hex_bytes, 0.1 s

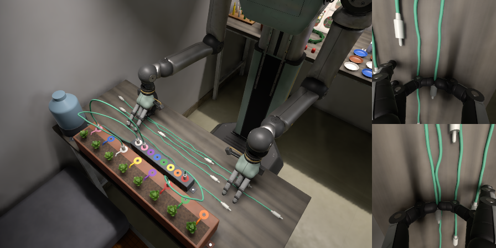R -173 856 760, -10 99 -10, -63 -14 -76, 0, tips 0 -3 126, 23 94 136, 0 14 128, -23 95 136. L 209 855 436, -10 99 -11, 65 15 75, 0, tips 0 10 126, 23 -81 143, 0 -6 130, -23 -82 143. Base. Camera 855, 0 76 64, 100 0 0

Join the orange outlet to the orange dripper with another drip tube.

8018017EC800800800FFF8007E78148008008008008268218007EF8088017F97E9800800800FFF800800800800800800800800800800800800800800800
